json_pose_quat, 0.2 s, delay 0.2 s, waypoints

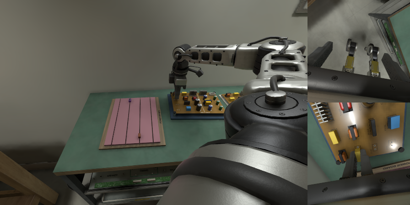R 350 -549 876, 0 0 -100, -64 77 0, 10. L 388 113 1022, 0 0 -100, 0 -100 0, 110. Base. Head -50 40. Camera 95 -65 1273, 49 -59 -64, -77 -64 0
{"right": {"position": [0.350, -0.549, 0.876], "rotation": [0.000, -0.340, 0.941, 0.002], "gripper": 0.010}, "left": {"position": [0.388, 0.113, 1.022], "rotation": [0.000, 1.000, 0.001, 0.000], "gripper": 0.110}, "base": [0.000, 0.000, 0.000], "head": [-0.875, 0.691]}

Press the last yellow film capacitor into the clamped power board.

{"right": {"position": [0.349, -0.549, 0.869], "rotation": [0.000, -0.341, 0.940, 0.001], "gripper": 0.000}}
